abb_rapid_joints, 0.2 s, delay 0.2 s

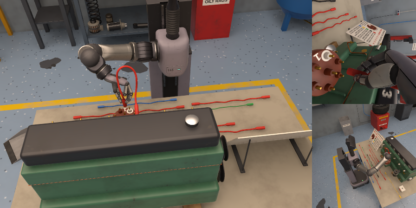R joints 136 63 76 77 -47 -82 -79, 511 -263 330, 50 1 -87, 0 100 1, 8, tips 14 34 105, 18 55 107, 4 54 106, -9 31 49. Torso joints 583. Base. Camera 1287 -178 1102, -69 4 -72, 10 99 -4
MoveAbsJ [135.5,63.4,75.6,77.4,-46.6,-82.4,-78.6], vmax, fine, tool0;
g_MoveTo 7.9;
Set_thumb [13.8,33.9,104.7];
Set_index [18.1,55.1,106.8];
Set_middle [3.5,53.7,105.6];
Set_ring [-8.6,31.4,49.3];
Set_torso [582.9];
Set_base [0.0,0.0,0.0];

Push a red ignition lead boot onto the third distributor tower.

MoveAbsJ [135.5,63.3,75.6,77.2,-46.6,-82.4,-78.7], vmax, fine, tool0;
g_MoveTo 0.0;
Set_thumb [13.8,51.1,97.3];
Set_index [17.6,45.5,104.6];
Set_middle [4.0,45.4,102.0];
Set_ring [-8.7,31.9,50.1];
Set_base [-1.6,0.9,0.0];
